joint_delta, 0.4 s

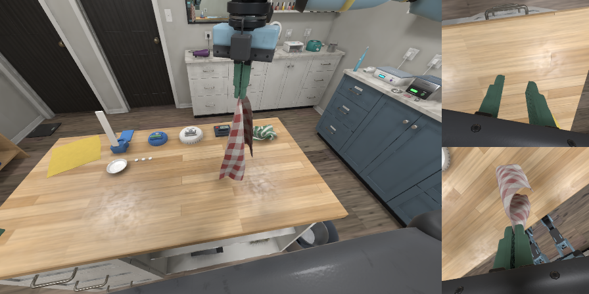R joints 144 25 -103 85 -57 96 87, 476 -117 1233, 0 0 -100, -48 -88 0, 2. L joints -5 147 -30 118 -35 18 149, 364 514 990, 17 6 -98, 34 93 12, 31. Torso joints 472. Base. Head -10 45. Camera 149 -14 1395, 70 -12 -71, -17 -98 0

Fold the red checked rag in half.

R524496470499521485663499 L502500499501500501499500 B500500500
